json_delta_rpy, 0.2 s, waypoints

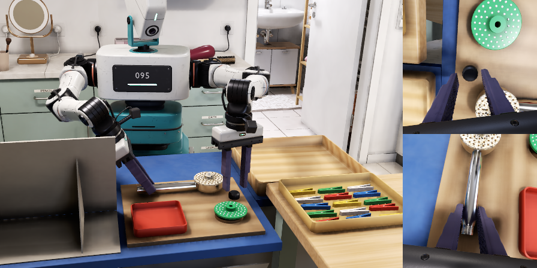R 595 51 35, -9 52 -85, 99 17 0, 25. L 616 282 53, 0 0 -100, 40 -92 0, 42. Base. Camera 1777 137 634, -93 4 -35, 4 100 2

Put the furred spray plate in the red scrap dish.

{"right": {"position": {"x": 0.3, "y": -0.8, "z": -2.0}, "rotation": {"roll": -0.2, "pitch": 0.0, "yaw": -0.1}, "grip": 0.00}, "left": {"position": {"x": -1.8, "y": -4.0, "z": 27.0}, "rotation": {"roll": 0.3, "pitch": -1.6, "yaw": -8.0}}, "base": {"forward": -0.1, "left": 0.0, "turn_left": 0.0}}
